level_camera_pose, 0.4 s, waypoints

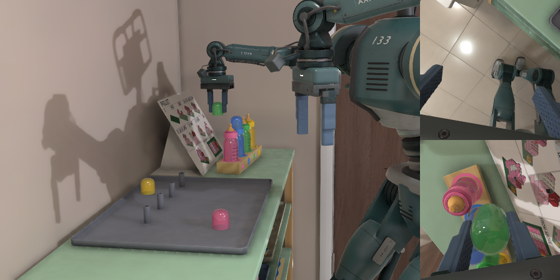R 20 246 1895, -1 100 -1, -91 0 42, 40. L 187 176 970, 0 100 0, -19 0 98, 110. Base. Camera 468, -1 19 98, 100 3 0
R505562724499600499409500542040 L547544493500600500481500598110 B500500500

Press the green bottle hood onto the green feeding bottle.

R505562724500600499409500542036 L547544492500600500481500598110 B463477408
